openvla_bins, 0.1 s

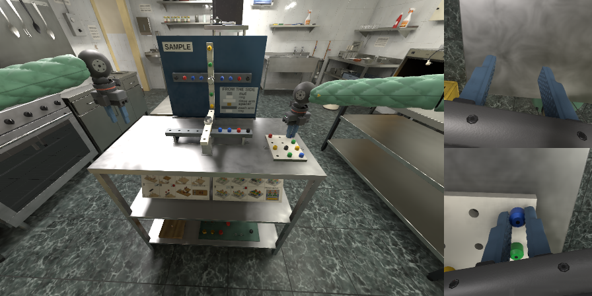R 348 -66 750, 0 80 60, 97 -13 18, 17. L -436 -121 635, 0 80 60, 99 9 -12, 50. Camera 431, 0 -80 -60

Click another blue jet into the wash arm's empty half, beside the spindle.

128 124 125 128 128 128 1 128 128 128 128 128 128 116
